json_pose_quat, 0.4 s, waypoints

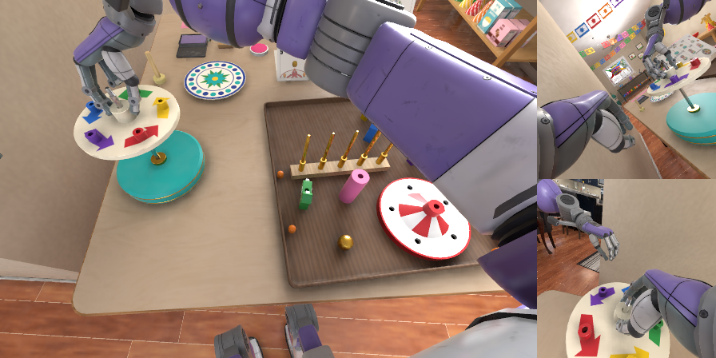R 559 136 931, -31 13 -94, 39 92 0, 28, tips 15 25 124, 24 68 125, 6 68 125, -10 43 56. L 519 362 909, 43 -24 -87, -76 42 -50, 10, tips 15 -34 125, 21 -60 126, 4 -59 125, -12 -60 122. Base. Head -18 59. Camera 174 -21 1206, 48 -16 -86, -31 -95 0
{"right": {"position": [0.559, 0.136, 0.931], "rotation": [0.167, -0.195, -0.966, -0.034], "gripper": 0.028, "thumb": [0.015, 0.025, 0.124], "index": [0.024, 0.068, 0.125], "middle": [0.006, 0.068, 0.125], "ring": [-0.010, 0.043, 0.056]}, "left": {"position": [0.519, 0.362, 0.909], "rotation": [0.130, -0.488, 0.834, -0.222], "gripper": 0.010, "thumb": [0.015, -0.034, 0.125], "index": [0.021, -0.060, 0.126], "middle": [0.004, -0.059, 0.125], "ring": [-0.012, -0.060, 0.122]}, "base": [0.000, 0.000, 0.000], "head": [-0.318, 1.036]}

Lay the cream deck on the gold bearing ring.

{"right": {"position": [0.559, 0.135, 0.861], "rotation": [0.168, -0.196, -0.966, -0.034], "gripper": 0.013, "thumb": [0.018, 0.049, 0.117], "index": [0.022, 0.054, 0.121], "middle": [0.006, 0.057, 0.121]}, "left": {"position": [0.518, 0.362, 0.909], "rotation": [0.129, -0.488, 0.834, -0.223], "thumb": [0.015, -0.034, 0.124], "middle": [0.004, -0.060, 0.125], "ring": [-0.012, -0.061, 0.122]}, "base": [-0.001, 0.000, 0.000]}
